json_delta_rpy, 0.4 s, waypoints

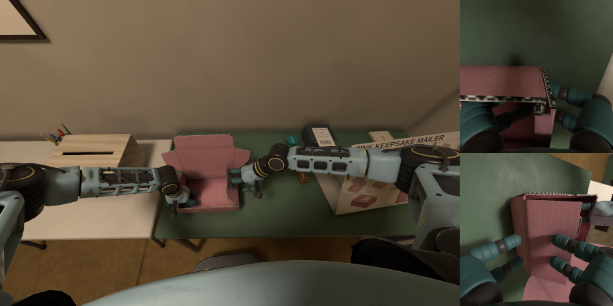R 391 -73 91, 5 54 -84, 9 84 54, 38, tips 19 -27 112, 19 27 111, -19 27 111, -19 -27 112. L 386 148 -5, 0 -1 -100, 9 100 -1, 13, tips 19 15 109, 19 -14 109, -19 -15 109, -19 15 109. Base. Head -8 55. Camera 122 -11 702, 57 -8 -82, -14 -99 0

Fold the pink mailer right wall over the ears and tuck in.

{"right": {"position": {"x": 1.4, "y": 14.4, "z": -26.9}, "rotation": {"roll": -11.8, "pitch": 1.2, "yaw": -0.1}, "thumb": {"thumb_x": 0.0, "thumb_y": 0.0, "thumb_z": -0.4}, "index": {"index_x": 0.0, "index_y": 0.2, "index_z": -0.1}, "middle": {"middle_x": 0.0, "middle_y": 0.5, "middle_z": 0.3}, "ring": {"ring_x": 0.0, "ring_y": -0.1, "ring_z": -0.4}}, "left": {"position": {"x": -0.2, "y": 1.2, "z": -7.5}, "rotation": {"roll": 0.6, "pitch": 0.1, "yaw": 0.1}, "grip": 0.15, "thumb": {"thumb_x": 0.0, "thumb_y": -1.7, "thumb_z": -1.0}, "index": {"index_x": 0.0, "index_y": -5.0, "index_z": 5.1}, "middle": {"middle_x": 0.0, "middle_y": -3.1, "middle_z": 4.9}, "ring": {"ring_x": 0.0, "ring_y": -0.8, "ring_z": -0.3}}, "head": {"pan": 0.1, "tilt": 0.0}}
